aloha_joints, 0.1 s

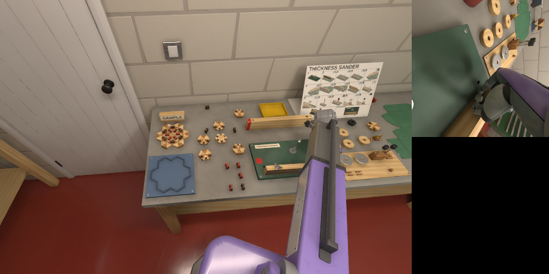R joints 8 81 187 -30 -93 44, 634 -168 45, -61 5 -79, 38 -85 -35, 4, tips 14 31 121, 15 68 123, 7 33 76, -8 29 69, -17 31 59. Torso joints 699. Base. Camera 27 196 831, 57 20 -80, 33 -94 0
[0.139, 1.408, 0.187, -0.527, -1.618, 0.760, 0.05, 0.014, 0.031, 0.121, 0.015, 0.068, 0.123, 0.007, 0.033, 0.076, -0.008, 0.029, 0.069, -0.017, 0.031, 0.059, 0.699, 0.000, 0.000, 0.000]

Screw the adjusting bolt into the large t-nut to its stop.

[0.216, 1.423, 0.225, -0.321, -1.747, 0.578, 0.12, 0.015, 0.025, 0.122, 0.016, 0.069, 0.123, 0.007, 0.034, 0.082, -0.008, 0.029, 0.074, -0.018, 0.032, 0.065, 0.699, 0.000, 0.000, 0.000]
